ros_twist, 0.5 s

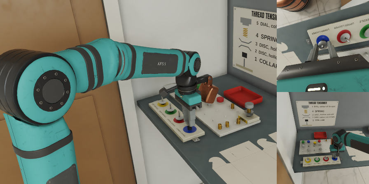R 547 320 53, 0 0 -100, -2 100 0, 31. Camera 163 -444 600, 24 87 -43, 94 -32 -14

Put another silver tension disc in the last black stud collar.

twist: {linear: {x: 0.000, y: 0.002, z: -0.031}, angular: {x: 0.00, y: 0.00, z: 0.00}}
gripper: {position: 0.025}
